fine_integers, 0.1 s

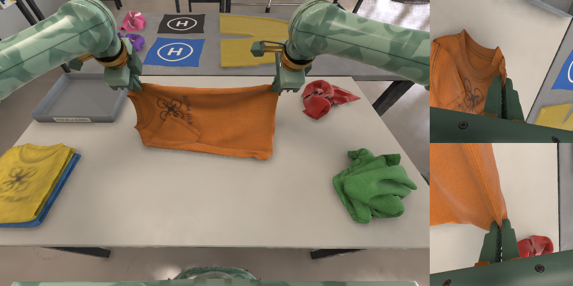R 602 -176 179, 41 1 -91, 91 0 41, 4. L 609 224 180, 40 0 -92, 92 1 40, 3. Base. Head 0 54. Camera 158 0 516, 59 0 -81, 0 -100 0
60234,-17597,17941,19848,19934,4327,387,60885,22385,17956,19866,20011,4142,350,0,0,0,-11,9427

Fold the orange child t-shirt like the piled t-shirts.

61424,-17494,20564,19421,19512,4948,202,61970,22531,20481,19445,19591,4730,45,1,3,0,-11,9424
